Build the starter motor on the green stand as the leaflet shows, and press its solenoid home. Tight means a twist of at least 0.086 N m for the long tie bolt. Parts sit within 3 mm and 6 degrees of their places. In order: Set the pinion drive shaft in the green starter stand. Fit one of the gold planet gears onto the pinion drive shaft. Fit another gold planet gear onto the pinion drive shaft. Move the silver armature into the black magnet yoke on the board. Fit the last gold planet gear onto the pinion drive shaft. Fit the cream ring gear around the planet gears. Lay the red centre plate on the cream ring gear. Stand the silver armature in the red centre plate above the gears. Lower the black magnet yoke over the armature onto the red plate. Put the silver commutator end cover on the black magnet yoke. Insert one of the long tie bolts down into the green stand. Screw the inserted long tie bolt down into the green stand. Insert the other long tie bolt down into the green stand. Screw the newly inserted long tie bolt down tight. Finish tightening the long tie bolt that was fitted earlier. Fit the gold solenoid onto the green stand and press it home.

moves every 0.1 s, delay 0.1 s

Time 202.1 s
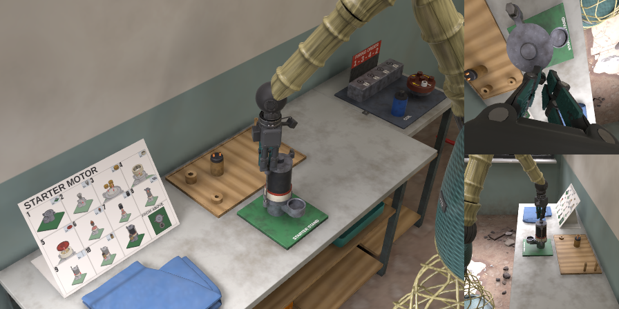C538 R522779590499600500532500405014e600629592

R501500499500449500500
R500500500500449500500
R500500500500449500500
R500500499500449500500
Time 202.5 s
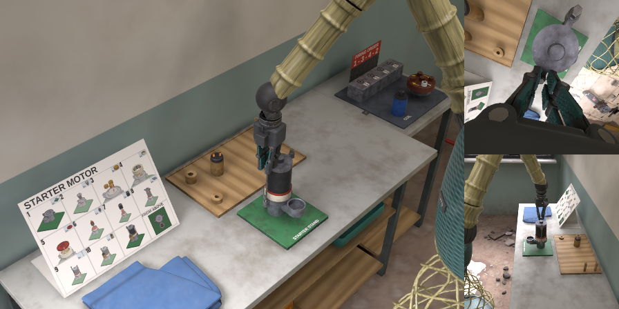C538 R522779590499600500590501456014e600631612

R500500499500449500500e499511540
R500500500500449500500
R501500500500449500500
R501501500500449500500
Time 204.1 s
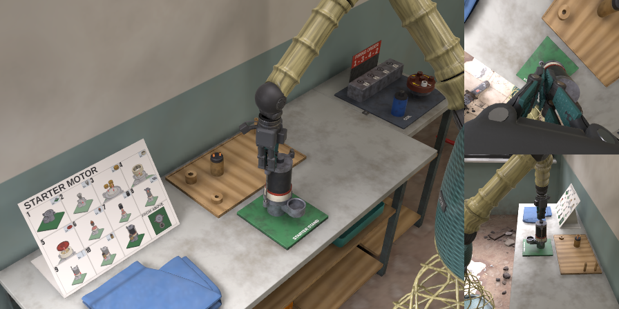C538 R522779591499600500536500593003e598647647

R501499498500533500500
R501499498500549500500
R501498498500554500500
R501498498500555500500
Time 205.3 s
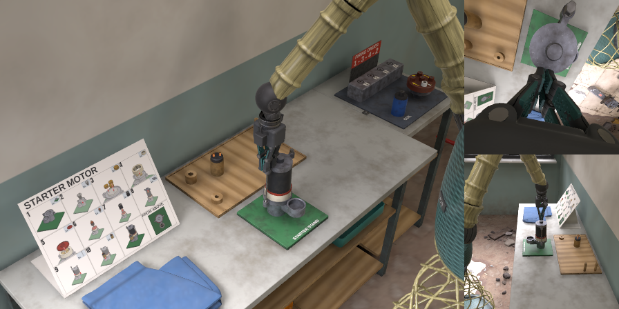C538 R522779591499600500562500422003e600629597

R500497499501516500500
R500497499500510500500
R500497499500508500500
R500497499500508500500
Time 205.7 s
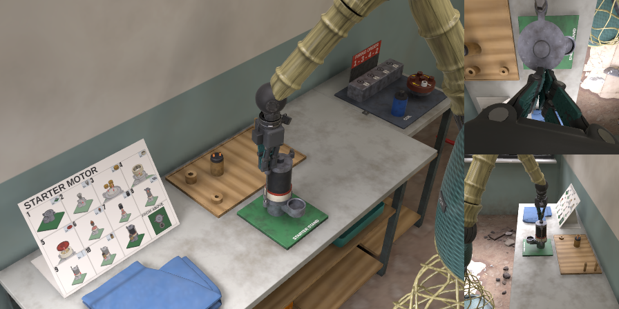C538 R522779591499600500542500409003e600629592

R500497499500508500500
R500497499500512500500
R500497499500519500500
R500497499500523500500
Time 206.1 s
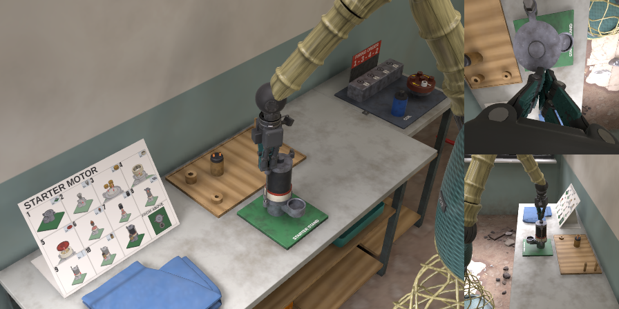C538 R522779591499600500526500404003e600629587

R500497499500524500500
R500497499500521500500
R500497499500513500500
R500497499500507500500
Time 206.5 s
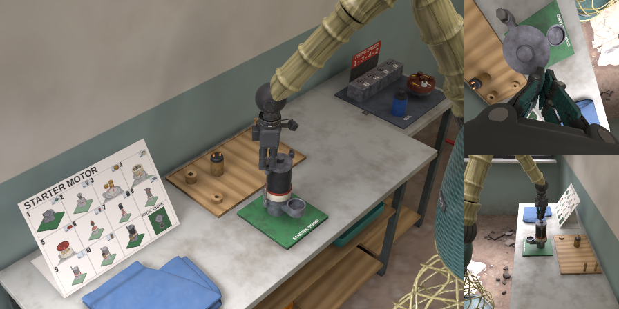C538 R522779591500600500494500400003e599630580

R500497499500506500500
R500497499500506500500
R500497499500505500500
R500497499500506500500
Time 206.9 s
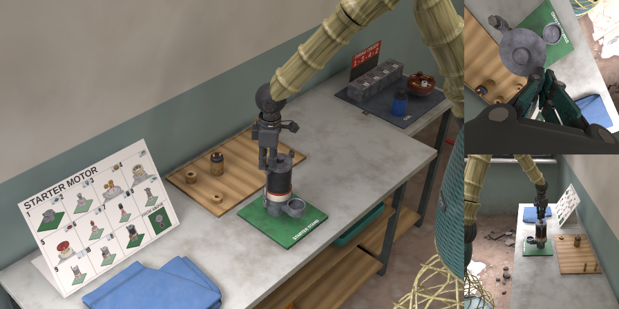C538 R522779591500600500485500401003e599630578

R500497499500509500500
R500497499500510500500
R500497499500507500500
R500497499500504500500
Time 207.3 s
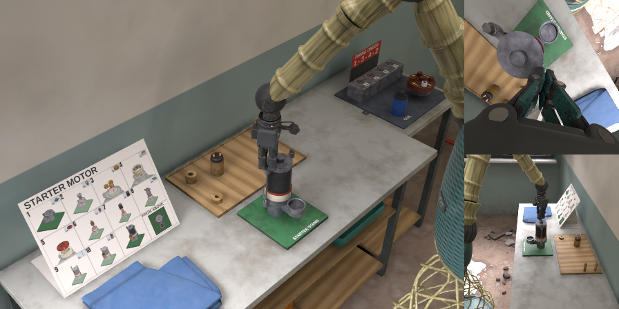C538 R522779591500600500473500404003e599630575

R500497499500503500500
R500497499500502500500
R500497499500502500500
R500497499500502500500
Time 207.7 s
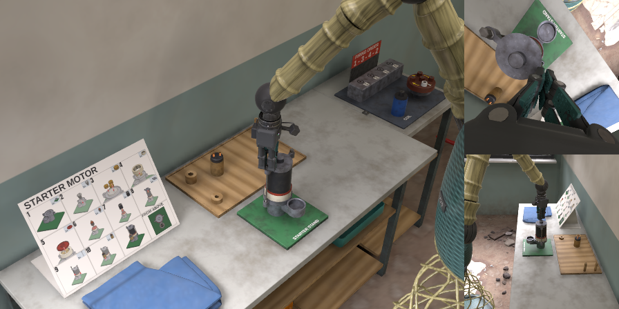C538 R522779591500600500469500405003e599630574

hold
hold
R500497499500500500510
R500497499500500500508
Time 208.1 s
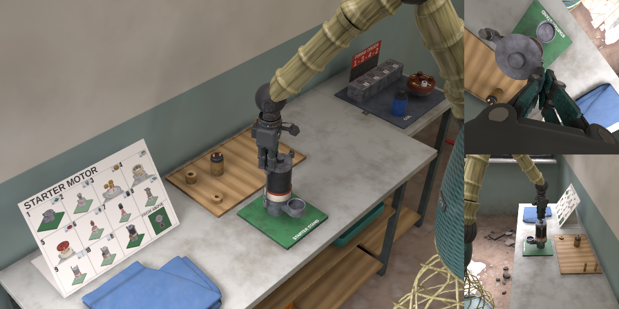C538 R522779591500600500467500406003e599630574

hold
hold
R500501500500490500500
R500501500500469500500
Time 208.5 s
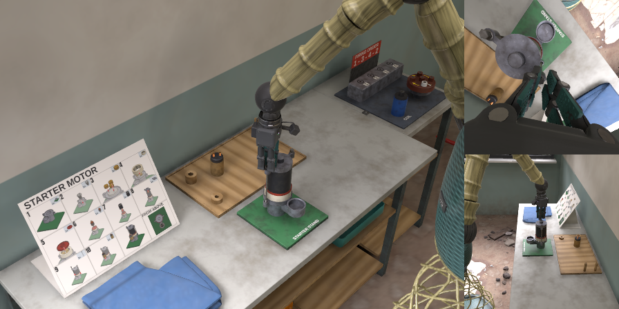C538 R522779590500600500469500405014e600630575

R501500500500454500500e501496536
R501500501500449500500
R500500500500449500500
R500500499500449500500
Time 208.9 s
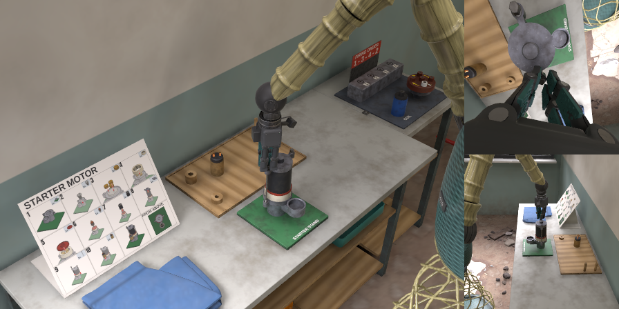C538 R522779591499600500536500407014e600629593

R500500500500449500500
R501500500500449500500
R500500499500449500500
R500499499500449500500
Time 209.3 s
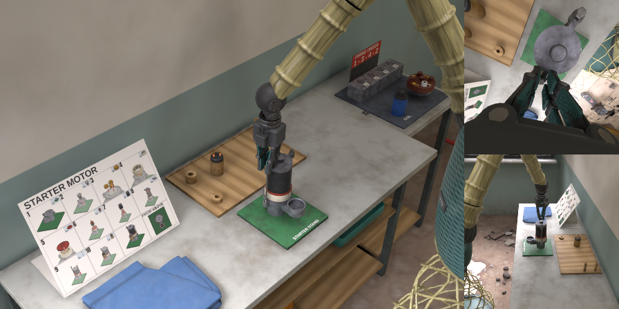C538 R522779590499600500591501460014e600631613

R500499500500449500500
R501500500500449500500
R501501499500450500500
R500500499500449500500
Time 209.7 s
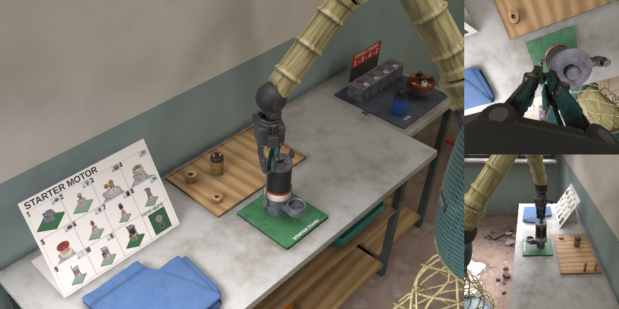C538 R522779590499600500593501536014e599638632

R500500499500449500500
R500500500500449500500
R500500500500459500500
R500500499500480500500
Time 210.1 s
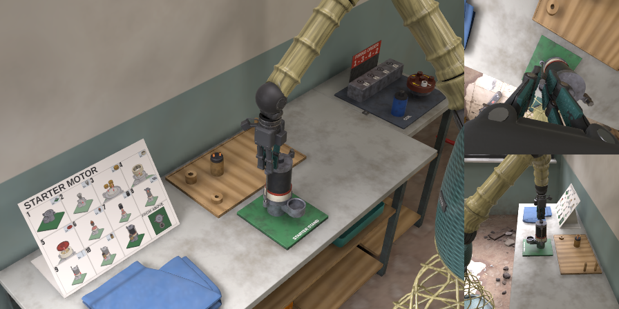C538 R522779591499600500542501591014e598647648

R500500498500495500500
hold
hold
R500500500500500500486
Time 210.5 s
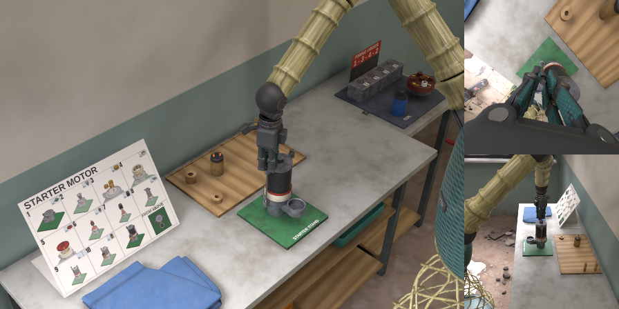C538 R522779590499600500533500595014e598648649

hold
hold
R501499498
R501499498500505500500
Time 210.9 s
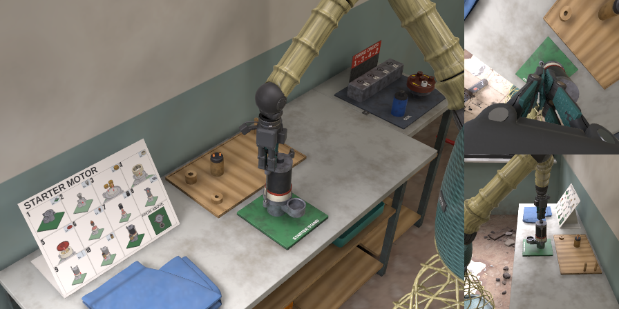C538 R522779591499600500532500595003e598648649

R501499498499515500500
R501499498499523500500
R501499498500526500500
R501499498500526499500
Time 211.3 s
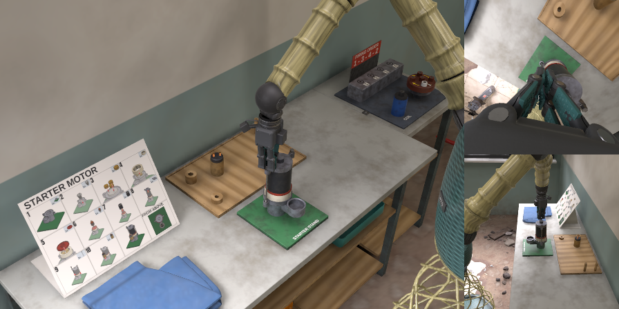C538 R522779591499600500554501584003e598644643

R501499498500526500500
R501499498500523500500
R501499498500516500500
R501498498500511500500
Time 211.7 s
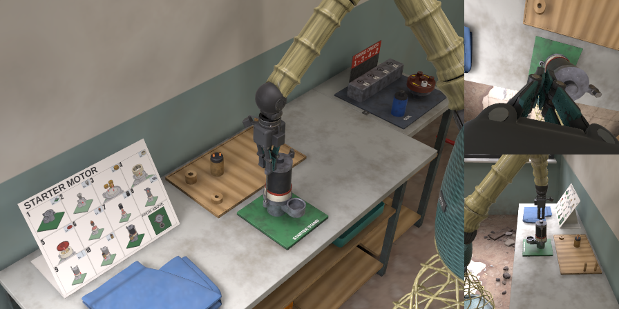C538 R522779591499600500579501561003e599640636

R500500499500497500500
hold
R500500499500498500500
hold
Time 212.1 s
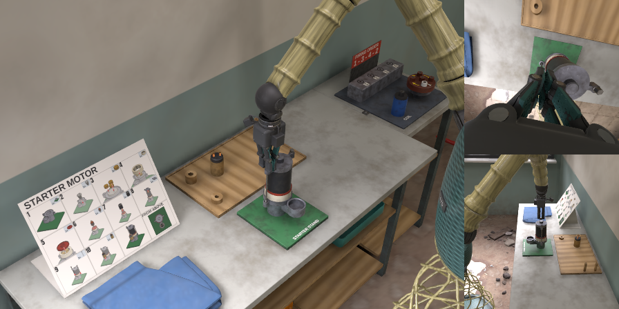C538 R522779591499600500579501562002e598640637

hold
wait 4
R500500499500500500520
hold
hold
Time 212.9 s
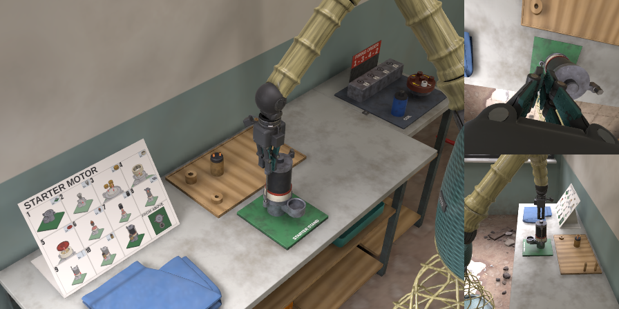C538 R522779591499600500579501562025e598640637

hold
hold
hold
R500491500500498500500
R501482501500496500500
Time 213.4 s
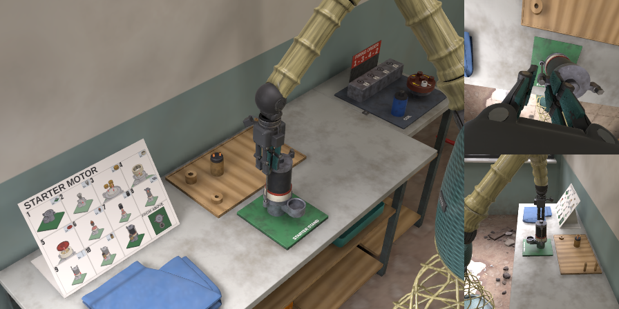C538 R522778591499600500578501562026e599640637

R504480503500491500500
R507483506500486500500
R511489510500483500500
R514495513500481499497
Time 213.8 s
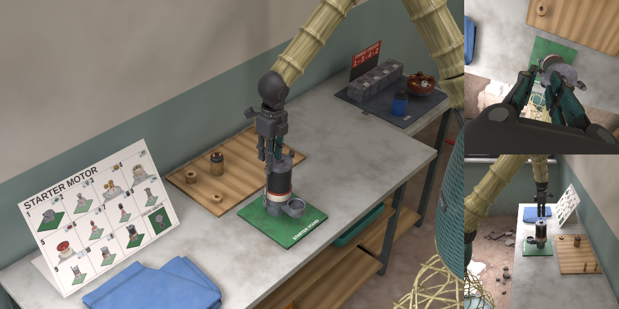C538 R525771594499600500565501576026e606640645

R515498514500481499500
R515500514500482500500
R515500514500482500500
R516500514500481499500
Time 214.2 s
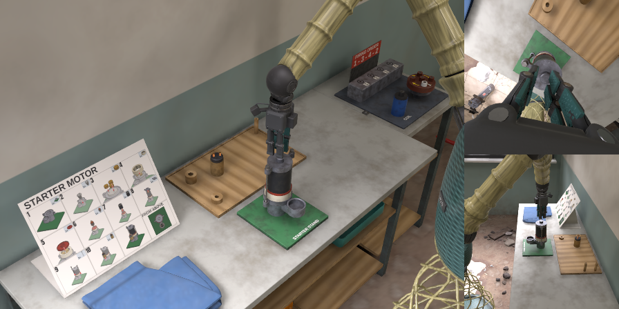C538 R531770600499600500541501591023e612643657

R516500514500481499500
R516501514500482500500
R515502514500482500500
R515504513500482499500
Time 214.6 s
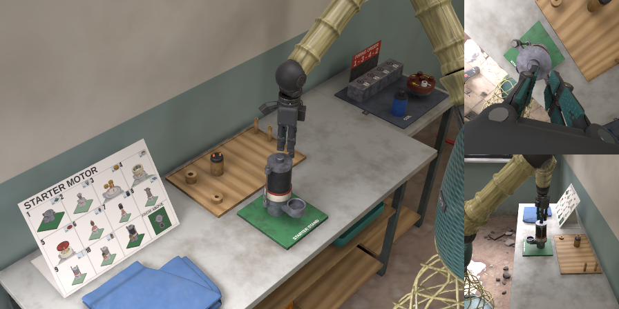C538 R538771607500600499513501599023e619648668

R511510510500483499500
R507516506501485500500
R504518502501490500500
R501516500500495500500
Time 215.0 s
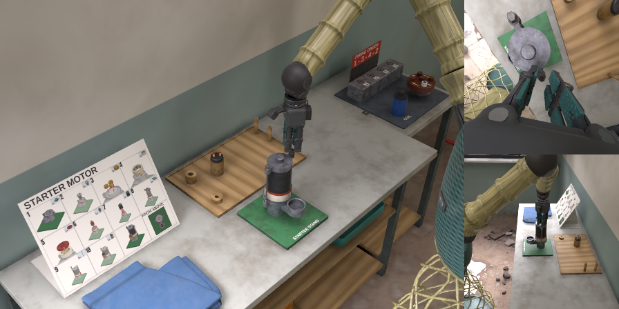C538 R542777610500600500491500600023e619652673

R500509500500498500500
R500503500
R500500499
hold
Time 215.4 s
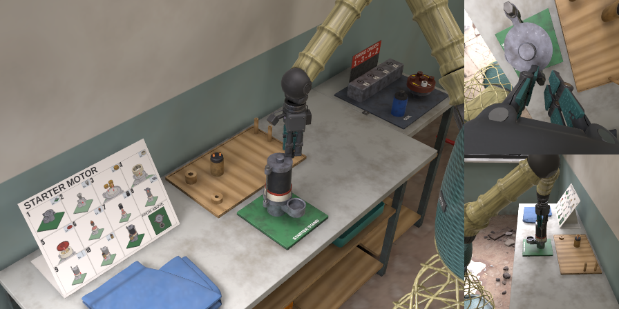C538 R541779610500600500489500599023e618653673

hold
hold
R500500500500500500477
hold
hold
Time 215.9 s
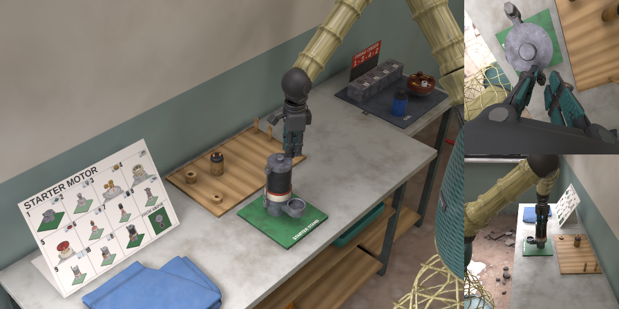C538 R541779610500600500489500599013e618653673

hold
R500500499500512500500
R500500499500535500500e499485483
R500500499500550500500
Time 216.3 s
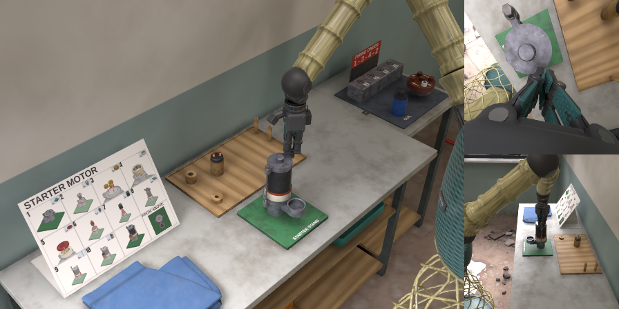C538 R541779610500600500504500600003e618650670

R500500499501554500500
R500500500501555500500
R500500500501555500500
R500500500501554499500
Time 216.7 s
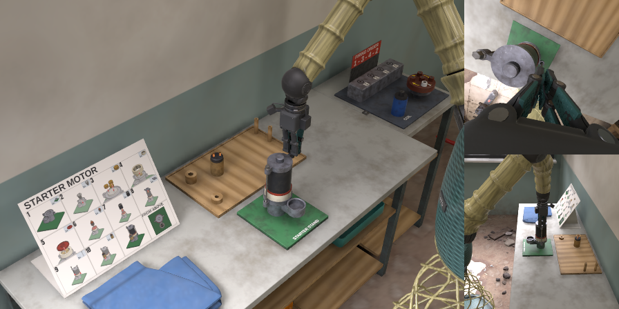C538 R541779610500600499576501565003e617638653

R500500500501554499500
R500500500501555500500
R500499500501555500500
R500499500501544500500
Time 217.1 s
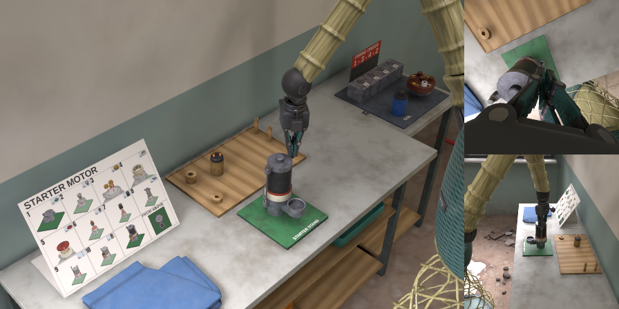C538 R541779610500600499599500487003e615629633

R500499500501527500500
R500499500501515500500
R500499500501511500500
R500499500501511500500
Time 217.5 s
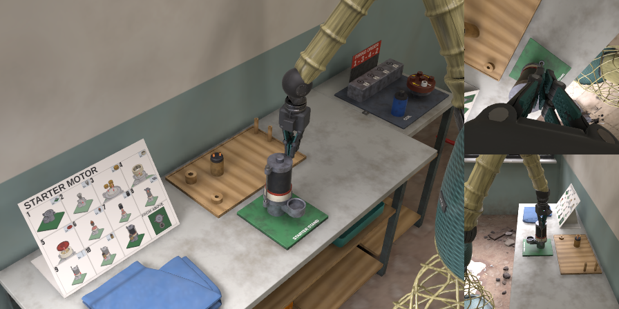C538 R541779610499600499587500450003e614626624

R500499500501511500500
R500499500501511500500
R500499500500510500500
R500499500500508500500
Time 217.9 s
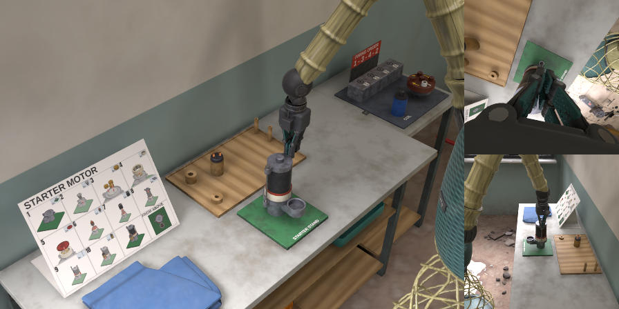C538 R541780610499600500577500436003e613625620

R500499500500508500500
R500499500500509500500
R500499500500508500500
R500499500500512500500
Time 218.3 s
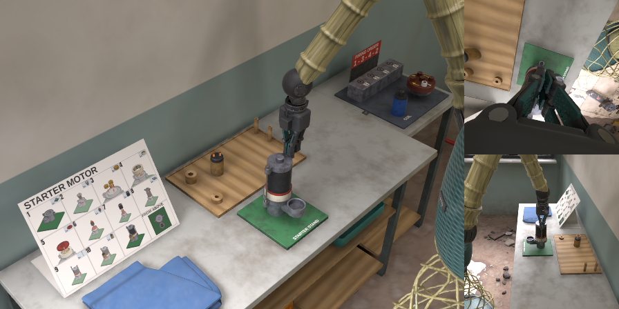C538 R541780610499600500568500427003e613625617

R500499500500519500500
R500499500500524500500
R500499500501525500500
R500499500501525500500
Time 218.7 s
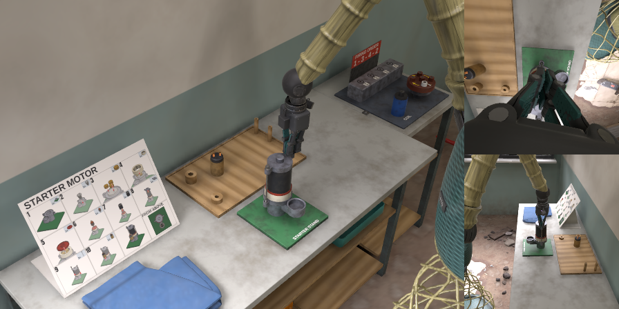C538 R542780610499600500544500410003e612624609

R500499500500525500500
R500499500500521500500
R500499500500515500500
R500499500500510500500
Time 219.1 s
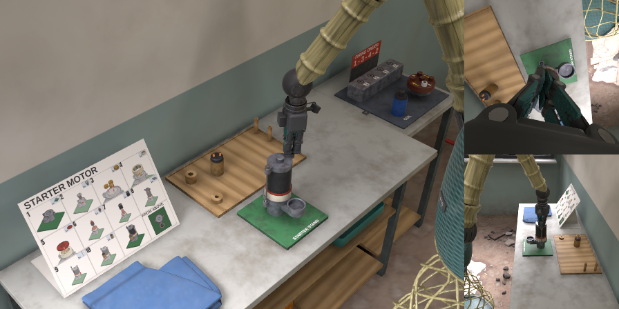C538 R542780610499600500512500401003e611623602

R500499500500508500500
R500499500500508500500
R500499500500508500500
R500499500500513499500
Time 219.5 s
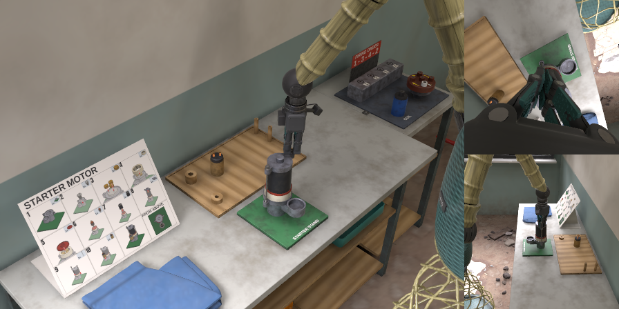C538 R542780610499600500499500400003e610623599

R500499500500519499500
R500499500501523500500
R500499500501525500500
R500499500501522500500
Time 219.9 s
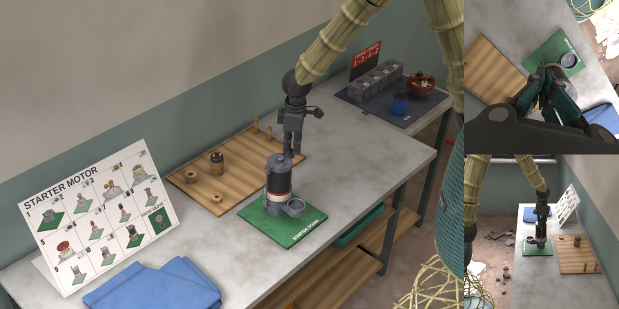C538 R542780610500600500470500405003e609624591

R500499500500515500500
R500499500500510500500
R500500500500499500500
hold
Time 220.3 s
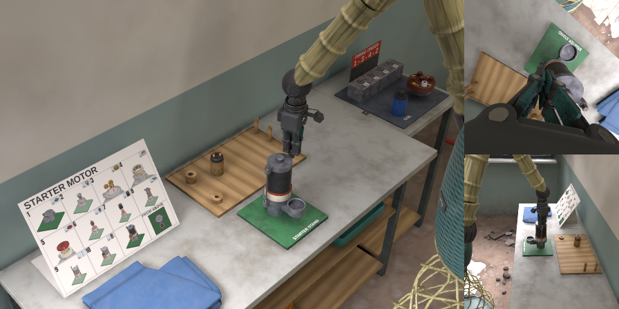C538 R542780610500600500451500413003e608624588

hold
hold
hold
R500500500500499500520
hold
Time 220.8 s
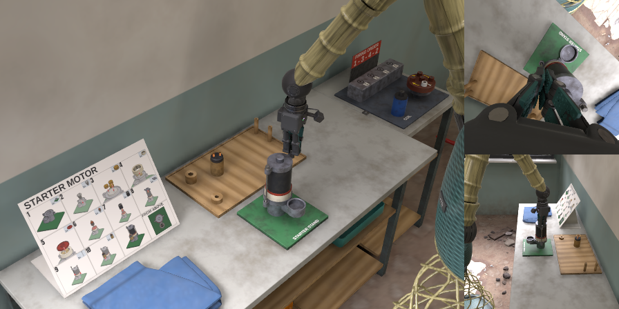C538 R542780610500600500454500411003e608624588

hold
hold
hold
hold
R500490500
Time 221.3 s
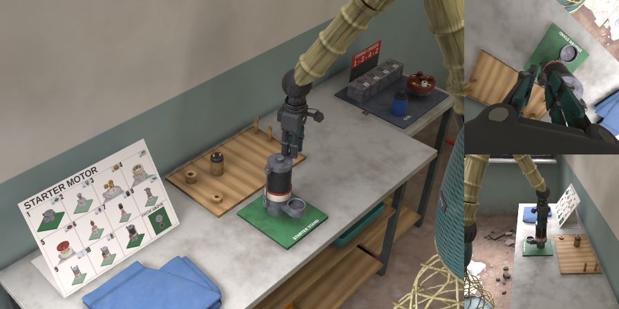C538 R542780610500600500455500411026e608624588

R499481501
R493476505501496500500
R486479510502491499504
R483490511502486498500
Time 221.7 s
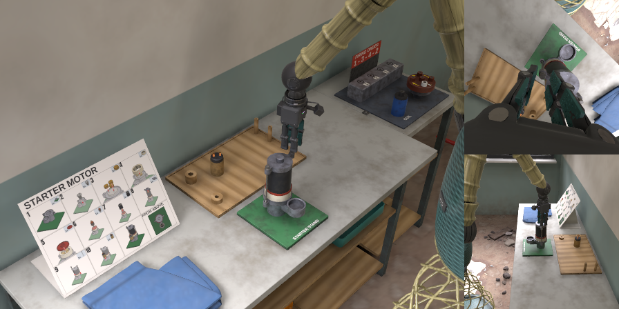C538 R539772612500600501459501409026e613622588

R484502511503483498505
R487506509504482498500
R490506507504482498500
R490505506503482498500
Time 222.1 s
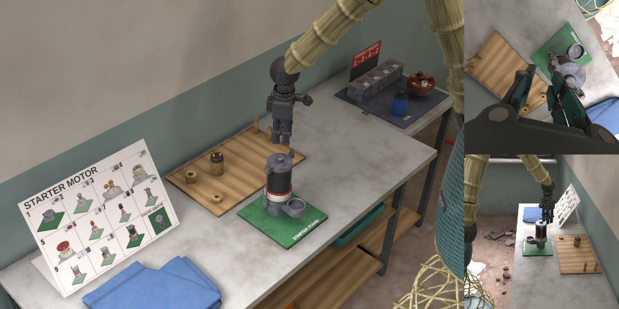C538 R533772616502600506484506402032e608624591

R490505507503482498504
R490506507503482498500
R490505507504483499500
R490505507504483499500
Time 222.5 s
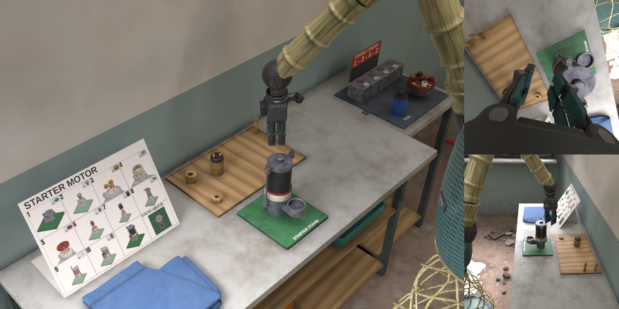C538 R528774619503599511512511401036e604627594

R490505507503482498505
R490505507503482498500
R490505507504482498500
R490505506504482498500
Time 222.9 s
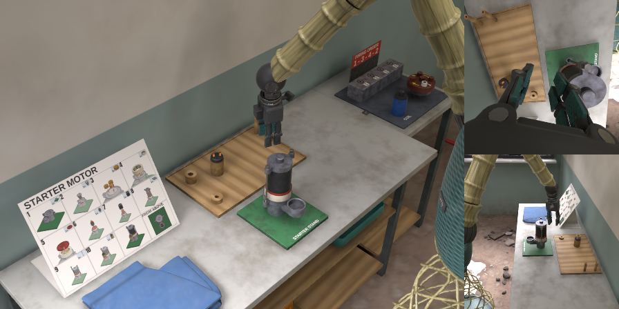C538 R524777623502599517538515409041e600629596

R490505506503482499504
R490505508503482499500
R490505508503482498500
R490505507504483498500
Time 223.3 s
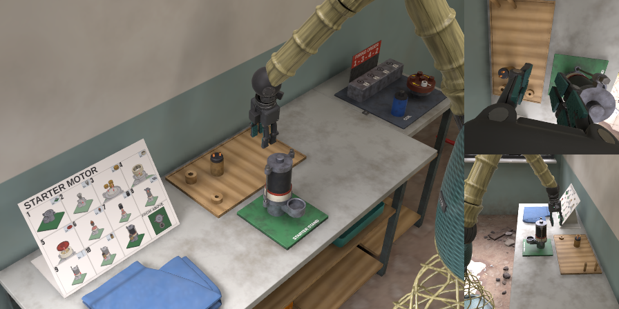C538 R519779626499598522562518424045e597631600

R490505506504483498504
R490505506503482498500
R489505507503482499500
R490505508503482499500
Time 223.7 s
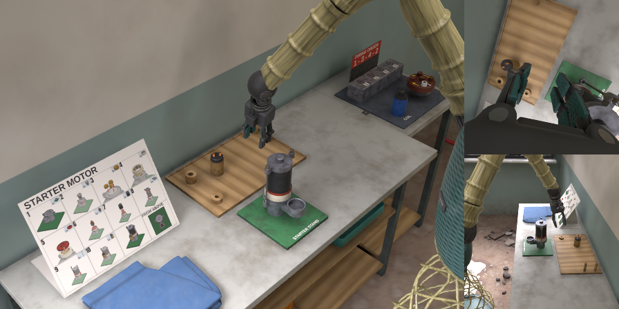C538 R514781629495596526581519444049e594634602

R490505507504482498504
R490505506504482498500
R490505506503482498500
R490505507503482498500
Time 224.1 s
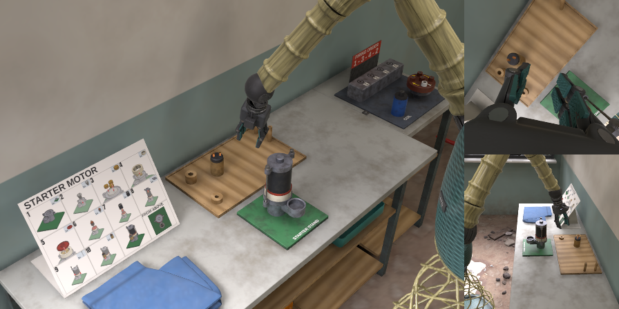C538 R510784631490595529594519470053e591636606

R490505508503483499505
R489505507503483499500
R490505506504482498500
R490505507504482498500
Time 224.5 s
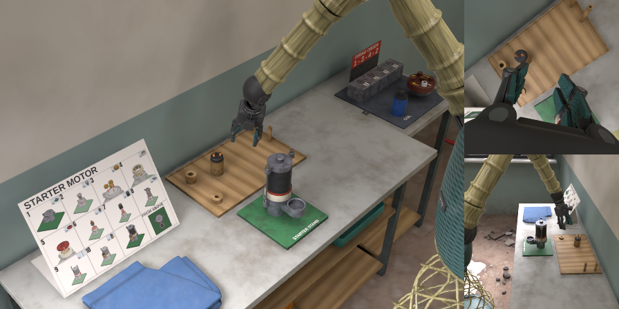C538 R505786635485594530598517497058e589639610

R490505507503482499504
R490506506503482499500
R490506506503482498500
R490506506503482498500
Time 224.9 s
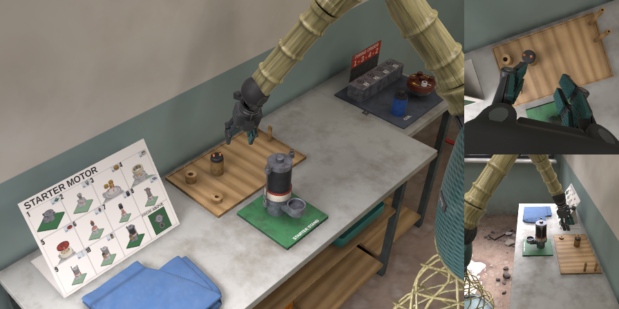C538 R500789638479593530596514525062e587641616

R490506507503482498503
R490506506503482498500
R490507506503482499500
R491507506504483499500
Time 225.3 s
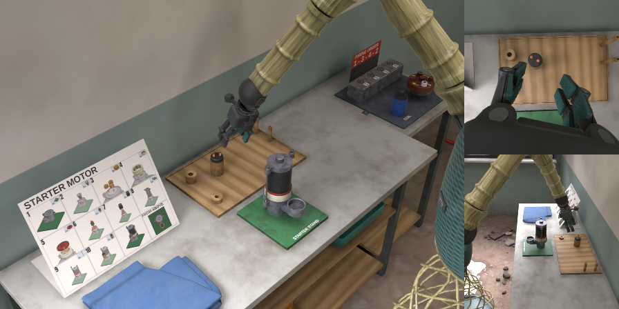C538 R496792641473592528585509551065e586645623

R491507506504483498500
R490508506503482498500
R490510507503482498500
R489515507503483499500
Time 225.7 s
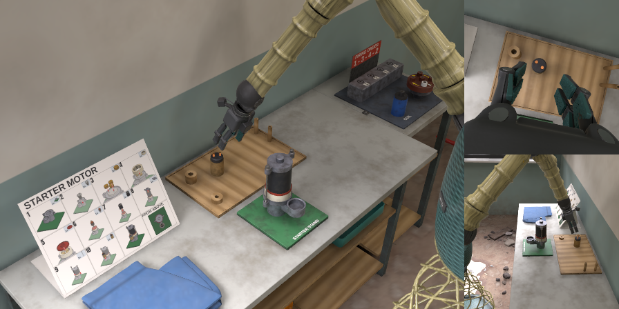C538 R491795643469592525568503573065e584649631

R488519507503485499500
R491521505502490499500
R495519504
R498511502
